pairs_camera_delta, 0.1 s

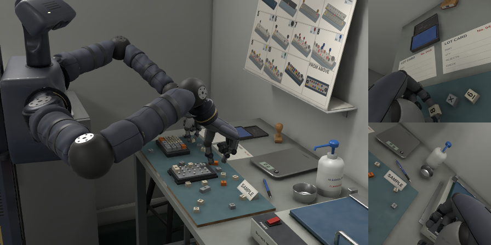R 91 98 1320, -9 94 33, 90 -7 43, 12, tips 15 28 124, 15 66 126, 6 43 74, -10 40 66, -21 39 60. L 31 60 1917, -6 95 32, -71 19 -68, 5, tips 15 -33 124, 16 -62 125, 7 -44 73, -10 -41 65, -21 -39 58. Base. Camera 793, 1 -93 -36

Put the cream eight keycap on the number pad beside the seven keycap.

R: position x=+0 y=+0 z=+0 grip=-1 thumb thumb_x=+0 thumb_y=+0 thumb_z=+0 index index_x=+0 index_y=+0 index_z=+0 middle middle_x=+0 middle_y=+0 middle_z=+0 ring ring_x=+0 ring_y=+0 ring_z=+0 little little_x=+0 little_y=+0 little_z=+0 | L: position x=+0 y=-7 z=-47 rotation rx=-0.1 ry=+17.2 rz=+6.7 grip=-2 thumb thumb_x=+0 thumb_y=-2 thumb_z=+0 index index_x=+0 index_y=+1 index_z=+0 middle middle_x=+0 middle_y=+0 middle_z=+0 ring ring_x=+0 ring_y=+0 ring_z=+0 little little_x=+0 little_y=+0 little_z=+0
